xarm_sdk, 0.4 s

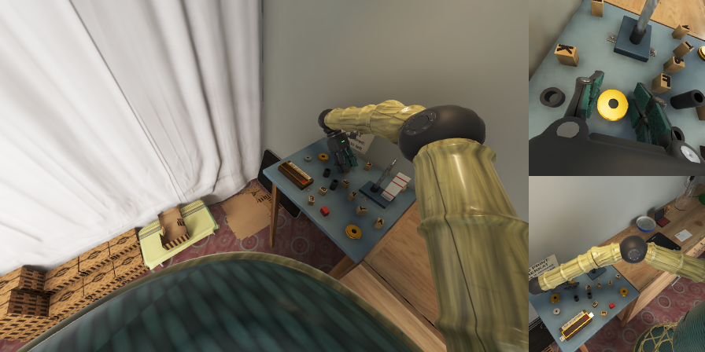R 796 152 32, -14 -70 -70, -98 20 0, 52. Camera 110 53 599, 51 45 -74, 66 -75 0
arm.set_servo_cartesian([796.4, 151.9, 32.5, 179.7, -45.2, -101.1])
arm.set_gripper_position(397)

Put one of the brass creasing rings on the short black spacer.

arm.set_servo_cartesian([795.9, 151.2, 45.1, 179.7, -45.2, -101.1])
arm.set_gripper_position(326)
